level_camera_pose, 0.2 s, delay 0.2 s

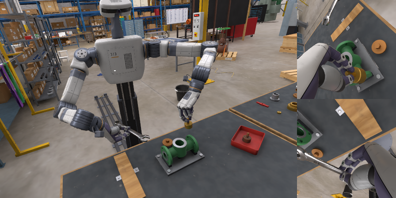R -141 464 603, 78 18 61, -15 98 -10, 0, tips 15 39 124, 24 53 125, 6 54 124, -10 43 56, -22 42 51. L 153 453 643, 17 98 -12, 89 -11 44, 2, tips 16 -37 124, 25 -54 126, 6 -56 125, -10 -43 56, -22 -42 51. Base. Camera 1492, -4 45 89, 100 9 0
R465616401578518561485598490000t500500500i500500500m500500500r500500500l500500500 L538613411517598488589489544002t500500500i500500500m500500500r500500500l500500500 B500500500

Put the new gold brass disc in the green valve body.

Rt508543472i493475485m498480487l501500501 L528615397511597476594498534000t501488496i498506497m500506497
